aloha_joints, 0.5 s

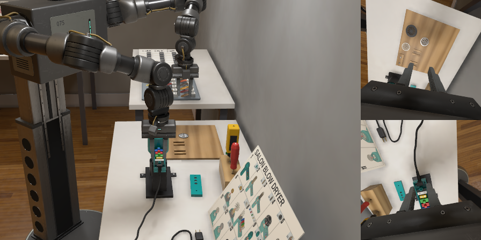R joints 94 3 -116 71 -67 11 31, 583 -76 199, 0 0 -100, -78 -62 0, 29. L joints 107 52 -120 128 -71 -2 115, 405 343 251, 0 0 -100, 74 67 0, 38. Torso joints 851. Base. Camera 1314 -1043 900, -50 75 -43, 82 56 2
[1.861, 0.914, -2.088, 2.238, -1.245, -0.033, 2.010, 0.35, 1.634, 0.059, -2.016, 1.247, -1.167, 0.199, 0.543, 0.26, 0.851, 0.000, 0.000, 0.000]

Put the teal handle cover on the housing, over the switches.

[1.858, 0.916, -2.083, 2.238, -1.248, -0.033, 2.008, 0.35, 1.688, 0.070, -1.990, 1.283, -1.205, 0.229, 0.559, 0.26, 0.820, 0.000, 0.000, 0.000]
